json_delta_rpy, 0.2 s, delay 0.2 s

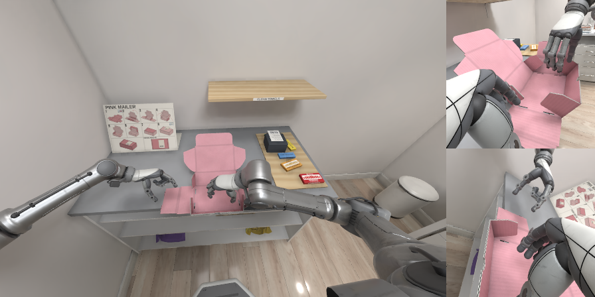R 459 -41 101, 3 6 -100, 44 90 7, 74, tips 11 4 134, 25 96 135, 7 93 135, -11 97 131. L 516 200 101, -35 -38 -85, -58 80 -12, 53, tips 11 -4 134, 17 -99 136, 7 -47 81, -11 -43 71. Base. Head -7 42. Camera 138 -9 680, 73 -9 -68, -12 -99 0

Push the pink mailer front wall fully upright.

{"right": {"position": {"x": -35.5, "y": 15.2, "z": -5.4}, "rotation": {"roll": 3.7, "pitch": 2.2, "yaw": 6.0}, "grip": 0.57, "thumb": {"thumb_x": -0.1, "thumb_y": -1.4, "thumb_z": 0.1}, "index": {"index_x": 0.0, "index_y": -4.1, "index_z": -0.1}, "middle": {"middle_x": 0.0, "middle_y": -1.4, "middle_z": 0.0}, "ring": {"ring_x": 0.0, "ring_y": -4.7, "ring_z": 0.0}}, "left": {"position": {"x": 6.0, "y": -8.7, "z": 1.1}, "rotation": {"roll": -3.5, "pitch": 4.2, "yaw": 5.8}, "grip": 0.32, "thumb": {"thumb_x": 0.8, "thumb_y": -5.7, "thumb_z": 0.0}, "index": {"index_x": 0.0, "index_y": 7.0, "index_z": -0.2}}}
